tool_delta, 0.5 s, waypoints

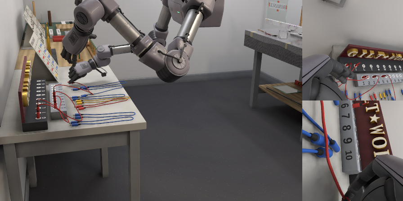R -447 622 2060, -71 68 18, -46 -26 -85, 0, tips 12 36 124, 21 57 126, 5 44 69, -11 40 61, -27 38 56. L -255 280 1373, 17 46 87, 83 -55 13, 96, tips 15 12 123, 26 -105 124, 5 -106 125, -16 -106 122, -40 -102 103. Base. Camera 648, 0 34 94, 100 0 0

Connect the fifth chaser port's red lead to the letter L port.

R493503493t503507498i499492497m500500498r500500498l500501498 L500500500m500500500
